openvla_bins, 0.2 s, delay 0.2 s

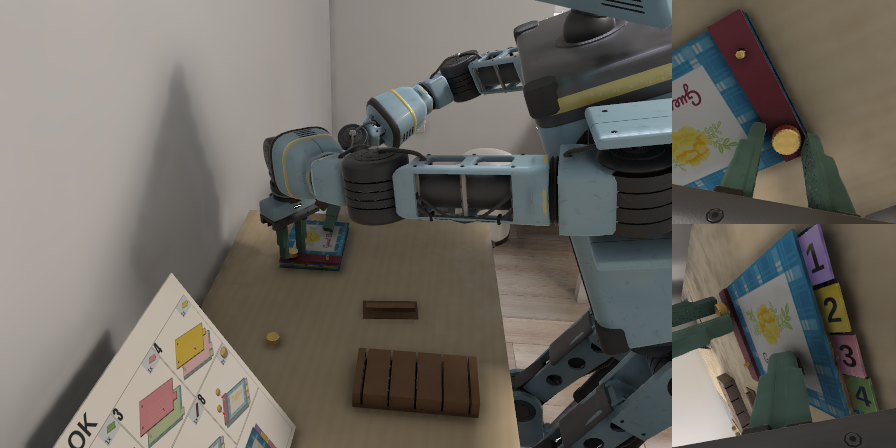R -15 3 1367, -26 89 -37, 19 43 88, 0. L -87 48 1274, 2 86 51, -74 36 -57, 31. Base. Camera 1537, -2 -86 -52

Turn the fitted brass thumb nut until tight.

128 128 128 128 128 128 0 128 128 128 127 69 92 72 128 128 128
